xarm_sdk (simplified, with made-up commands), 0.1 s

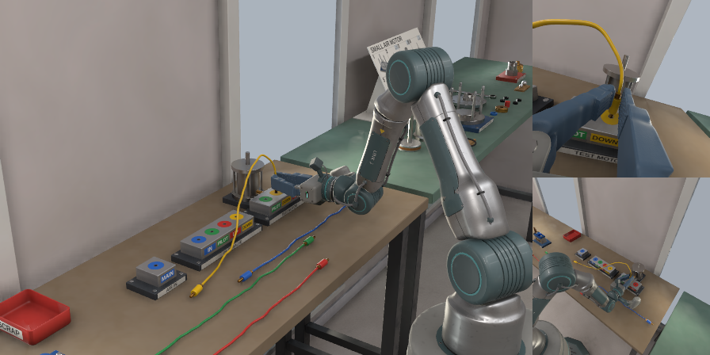R 540 -415 934, 93 -35 -7, -35 -93 0, 12. Camera 173 1267 1664, 21 -90 -39, -97 -23 0
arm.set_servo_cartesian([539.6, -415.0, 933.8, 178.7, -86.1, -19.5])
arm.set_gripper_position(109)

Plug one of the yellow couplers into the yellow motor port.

arm.set_servo_cartesian([541.3, -415.4, 916.9, 181.8, -84.8, -22.6])
arm.set_gripper_position(63)
